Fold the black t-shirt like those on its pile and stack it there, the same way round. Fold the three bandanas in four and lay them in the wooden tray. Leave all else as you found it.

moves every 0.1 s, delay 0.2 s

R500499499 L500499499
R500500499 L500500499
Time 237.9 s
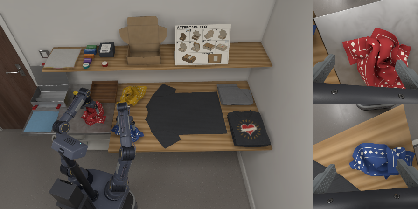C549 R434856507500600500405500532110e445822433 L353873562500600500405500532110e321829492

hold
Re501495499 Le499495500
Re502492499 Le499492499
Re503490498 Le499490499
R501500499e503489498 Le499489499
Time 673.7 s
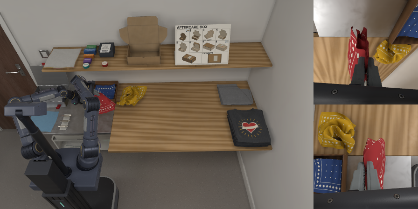C549 R376831572544586524509522403004e390770492 L345852572551583523491478597004e249792516

R498510498503498511500 L491497502504499512500
R498510499504499511500 L492497501504499512500
R498510499505499512500 L493496500505499511500
R498511499505499512500 L494496500505499511500
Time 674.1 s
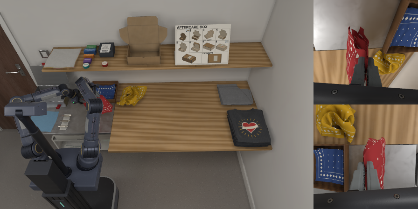C549 R376835572529591529508528404004e396769488 L341851573535589529493472596004e255787514

R499511498505499511500 L494497499505499512500
R499511499504499511500 L494497499505499512500
R498511499504500512500 L494496499505499511500
R498509499504500510500 L496497498504499510500
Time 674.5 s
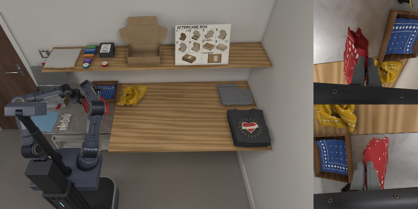C549 R375841572513592536504536407004e400769482 L338850573519592535497464593004e260783512

R498508499504499508500 L497498498504499508500
R499506499503499506500 L498498498503500506500
R499503499502500505500 L498498498502500504500
hold
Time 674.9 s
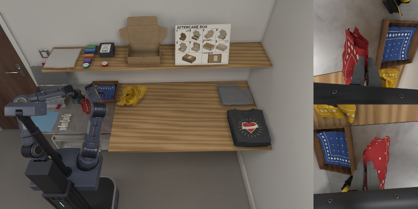C549 R375845572500591541499541409004e404768479 L337849573507591541501459591004e265781511

L500500499501500501500
hold
hold
hold
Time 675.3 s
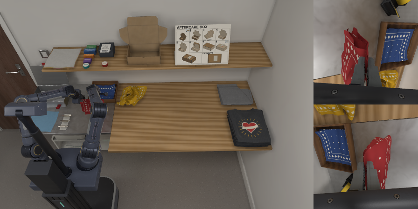C549 R374845572497591542498542409004e404768478 L337849573504590542502457590004e267781510

hold
R499500499 L499499499
L498499499
R499499499
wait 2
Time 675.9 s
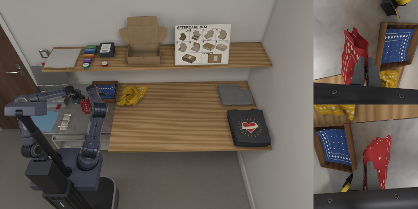C549 R374846572498591542498542409004e404768478 L336849573504590542502457590004e267780510

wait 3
B503500500
B515500500
R499500500 B530500501
L499501503 B543499501
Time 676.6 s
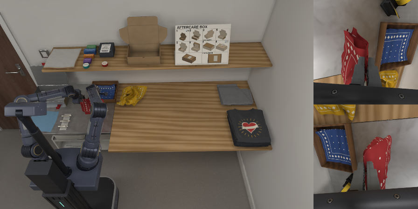C549 R374845572498591542498542409004e404768478 L336848573504590543502457590004e267780511

B549499501
B544499501
B535500500
B518500500
